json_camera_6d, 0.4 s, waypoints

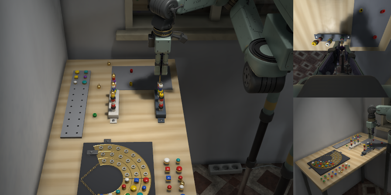R 51 -105 1343, -2 76 65, -4 -65 76, 13. Camera 1731, 2 -76 -65
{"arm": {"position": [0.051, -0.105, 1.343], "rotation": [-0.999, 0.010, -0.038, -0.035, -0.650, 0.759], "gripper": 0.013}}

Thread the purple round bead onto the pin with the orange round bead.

{"arm": {"position": [0.050, -0.099, 1.349], "rotation": [-0.999, 0.010, -0.038, -0.035, -0.650, 0.759], "gripper": 0.000}}
